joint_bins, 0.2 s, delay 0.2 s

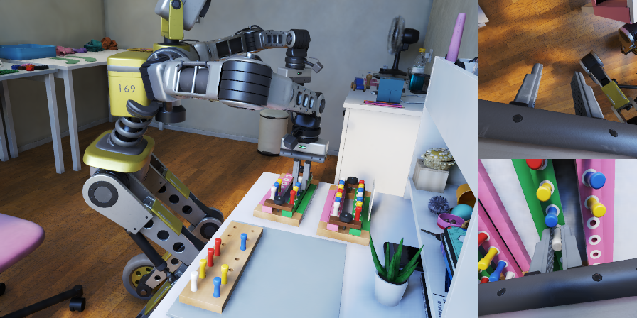R joints 104 55 -115 114 -88 75 -10, 400 -232 53, 0 0 -100, -92 38 0, 11. L joints 105 37 -92 104 104 -94 -168, 418 127 182, 0 0 -100, -83 -56 0, 39. Torso joints 229. Base. Camera 199 -1128 448, 4 94 -35, 100 -2 5

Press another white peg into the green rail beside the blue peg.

124 128 126 127 124 125 129 1 128 128 128 127 128 128 128 91 128 128 128 128
